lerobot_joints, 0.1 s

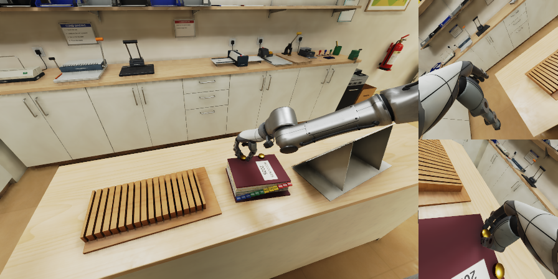R joints 92 74 -119 116 59 -17 41, 627 -270 81, -1 0 -100, 76 65 -1, 16, tips 16 33 134, 26 66 135, 6 65 134, -11 46 60. L joints -1 84 46 129 92 -99 35, 430 498 378, 0 0 -100, -100 -1 0, 104, tips 9 10 133, 25 -112 135, 6 -113 135, -11 -113 131. Torso joints 735. Base. Head -12 38. Camera 139 -19 586, 77 -16 -62, -21 -98 0
{"right_j1.pos": 92.4, "right_j2.pos": 74.5, "right_j3.pos": -118.7, "right_j4.pos": 115.9, "right_j5.pos": 59.1, "right_j6.pos": -17.5, "right_j7.pos": 41.1, "right_grip.pos": 16, "right_thumb_x.pos": 15.7, "right_thumb_y.pos": 33.0, "right_thumb_z.pos": 133.9, "right_index_x.pos": 25.8, "right_index_y.pos": 66.2, "right_index_z.pos": 135.0, "right_middle_x.pos": 6.0, "right_middle_y.pos": 64.7, "right_middle_z.pos": 134.5, "right_ring_x.pos": -10.8, "right_ring_y.pos": 46.2, "right_ring_z.pos": 60.1, "left_j1.pos": -0.7, "left_j2.pos": 84.5, "left_j3.pos": 45.6, "left_j4.pos": 128.7, "left_j5.pos": 91.5, "left_j6.pos": -98.8, "left_j7.pos": 35.3, "left_grip.pos": 100, "left_thumb_x.pos": 8.8, "left_thumb_y.pos": 10.0, "left_thumb_z.pos": 133.1, "left_index_x.pos": 24.9, "left_index_y.pos": -112.4, "left_index_z.pos": 134.9, "left_middle_x.pos": 6.5, "left_middle_y.pos": -112.6, "left_middle_z.pos": 135.3, "left_ring_x.pos": -11.3, "left_ring_y.pos": -113.2, "left_ring_z.pos": 131.3, "t1.pos": 735.1, "forward.pos": 0.0, "left.pos": 0.0, "turn_left.pos": 0.0, "pan.pos": -12.1, "tilt.pos": 37.9}

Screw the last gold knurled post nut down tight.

{"right_j1.pos": 83.0, "right_j2.pos": 76.1, "right_j3.pos": -107.7, "right_j4.pos": 118.7, "right_j5.pos": 44.7, "right_j6.pos": -29.6, "right_j7.pos": 61.6, "right_grip.pos": 1, "right_thumb_x.pos": 15.6, "right_thumb_y.pos": 51.7, "right_thumb_z.pos": 127.9, "right_index_x.pos": 23.6, "right_index_y.pos": 57.1, "right_index_z.pos": 132.4, "right_middle_x.pos": 6.7, "right_middle_y.pos": 58.6, "right_middle_z.pos": 131.9, "right_ring_x.pos": -10.8, "right_ring_y.pos": 46.0, "right_ring_z.pos": 60.3, "left_j1.pos": -0.7, "left_j2.pos": 84.5, "left_j3.pos": 45.6, "left_j4.pos": 128.7, "left_j5.pos": 91.5, "left_j6.pos": -98.8, "left_j7.pos": 35.3, "left_grip.pos": 100, "left_thumb_x.pos": 8.8, "left_thumb_y.pos": 9.9, "left_thumb_z.pos": 133.1, "left_index_x.pos": 24.9, "left_index_y.pos": -112.4, "left_index_z.pos": 134.9, "left_middle_x.pos": 6.5, "left_middle_y.pos": -112.6, "left_middle_z.pos": 135.3, "left_ring_x.pos": -11.3, "left_ring_y.pos": -113.2, "left_ring_z.pos": 131.3, "t1.pos": 735.1, "forward.pos": -0.1, "left.pos": 0.1, "turn_left.pos": 0.0, "pan.pos": -12.1, "tilt.pos": 37.9}
